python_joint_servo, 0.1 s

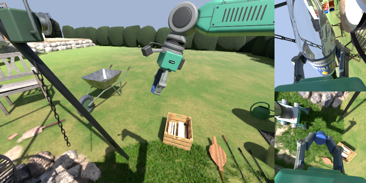R joints 127 24 71 89 -47 -76 -34, 497 -65 390, -1 28 -96, 100 3 0, 31. L joints 91 55 -32 79 42 61 -74, 103 992 82, -14 99 0, -1 0 -100, 64. Torso joints 305. Base. Head 0 27. Camera 134 6 568, 89 0 -46, 0 -100 0
right.servo_j([2.220, 0.411, 1.246, 1.548, -0.825, -1.318, -0.586])
right.gripper.move(0.031)
left.servo_j([1.581, 0.961, -0.560, 1.377, 0.731, 1.056, -1.299])
left.gripper.move(0.064)
torso.move(0.305)
base.move(0.000, 0.000, 0.000)
head.move(-0.001, 0.475)

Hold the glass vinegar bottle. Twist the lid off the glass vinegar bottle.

right.servo_j([2.220, 0.412, 1.246, 1.549, -0.825, -1.318, -0.587])
right.gripper.move(0.021)
left.servo_j([1.562, 0.941, -0.567, 1.375, 0.760, 1.067, -1.350])
left.gripper.move(0.054)
